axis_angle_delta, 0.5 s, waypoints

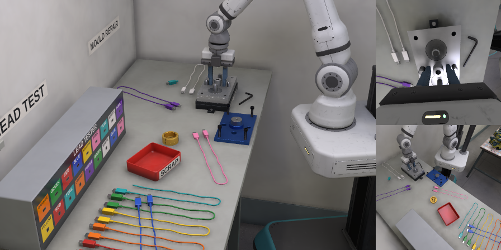R 404 -233 68, 0 0 -100, -93 36 0, 38. Camera 700 1520 881, -9 -87 -49, -99 11 -1

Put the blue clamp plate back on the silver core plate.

position: -0.1 0.4 4.7; rotation: 0.00 0.00 1.00 3.0
